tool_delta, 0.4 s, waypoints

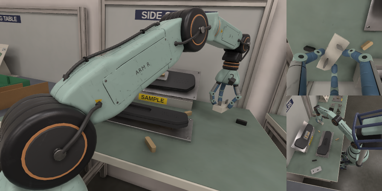R 365 231 673, -1 100 0, -68 -1 74, 50, tips 0 -36 147, 27 16 146, -27 16 146. Base. Camera 317, 2 32 95, 100 -8 0

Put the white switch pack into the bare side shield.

R581590476496496549485t500506499i500496500m500496499
